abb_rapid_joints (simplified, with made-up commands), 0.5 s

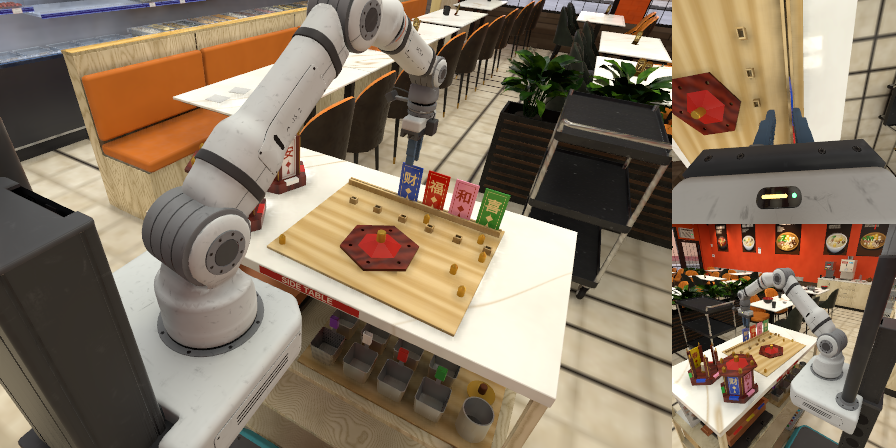R joints 9 46 72 0 61 -95, 712 -103 1058, 1 0 -100, 100 -6 1, 24. Torso joints 606. Base. Camera -255 -366 1528, 73 36 -58, 48 -88 6
MoveAbsJ [8.9,46.2,72.4,-0.2,61.0,-95.2], v10, fine, tool0;
g_MoveTo 24.0;
Set_torso [606.4];
Set_base [0.0,0.0,0.0];

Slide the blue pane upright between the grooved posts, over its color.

MoveAbsJ [8.8,52.5,69.3,-0.2,57.7,-95.1], v150, fine, tool0;
Set_base [-0.1,0.0,0.0];
